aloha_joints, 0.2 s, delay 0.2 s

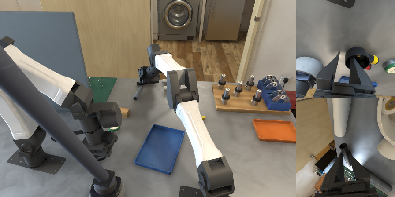R joints 30 72 25 45 75 -86, 639 42 839, 38 53 -76, -72 -35 -60, 20. L joints 77 -9 136 45 89 -9, 110 103 838, 1 -15 -99, 100 7 1, 33. Camera -320 -231 1445, 78 24 -58, 28 -96 -3
[1.343, -0.159, 2.374, 0.780, 1.552, -0.160, 0.44, 0.530, 1.255, 0.434, 0.791, 1.303, -1.507, 0.27]

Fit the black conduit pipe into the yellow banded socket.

[1.343, -0.156, 2.374, 0.781, 1.550, -0.160, 0.00, 0.530, 1.283, 0.377, 0.821, 1.303, -1.507, 0.14]
